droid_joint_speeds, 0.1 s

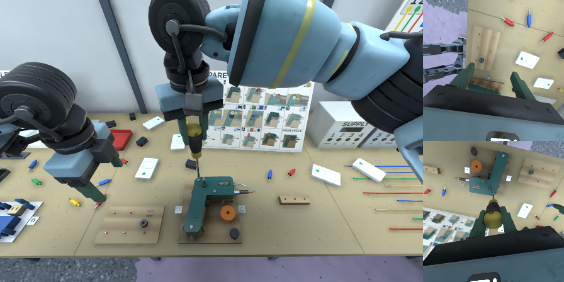R joints 132 6 -83 86 -77 99 -121, 462 38 250, -1 0 -100, -39 92 0, 31. L joints 127 57 -88 127 -80 95 -19, 397 235 178, 0 0 -100, 100 0 0, 80. Torso joints 390. Base. Head 0 45. Camera 202 0 496, 71 0 -71, 0 -100 0

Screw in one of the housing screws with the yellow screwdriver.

[-0.03, 0.01, -0.02, 0.03, -0.03, -0.03, 0.01, 1.00, 0.00, 0.00, 0.00, 0.00, 0.00, 0.00, 0.00, 0.28, 0.000, 0.000, 0.000, 0.00, 0.00, 0.00]
